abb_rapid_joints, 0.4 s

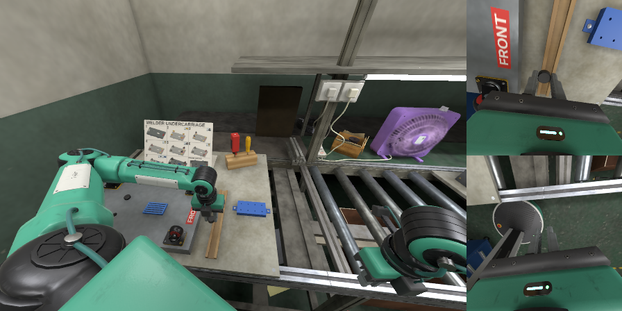R joints 95 48 -96 135 -89 87 56, 382 -179 185, 0 0 -100, 51 -86 0, 13. L joints 60 71 -79 136 71 -84 90, 369 286 82, 1 -1 -100, 43 -90 1, 27. Torso joints 612. Base. Camera 115 31 642, 69 41 -59, 51 -86 0
T_ROB_R: MoveAbsJ [95.0,48.4,-96.1,135.4,-88.8,86.5,56.3], vmax, fine, tool0;
T_ROB_R: g_MoveTo 12.9;
T_ROB_L: MoveAbsJ [59.9,71.2,-78.6,135.9,71.5,-83.9,89.8], vmax, fine, tool0;
T_ROB_L: g_MoveTo 26.5;
Set_torso [611.6];
Set_base [0.0,0.0,0.0];

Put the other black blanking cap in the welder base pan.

T_ROB_R: MoveAbsJ [95.0,48.5,-96.1,135.3,-88.9,86.5,56.2], vmax, fine, tool0;
T_ROB_L: MoveAbsJ [57.5,88.3,-77.2,134.7,75.8,-76.6,73.2], vmax, fine, tool0;
T_ROB_L: g_MoveTo 16.1;
Set_base [0.0,0.1,0.0];
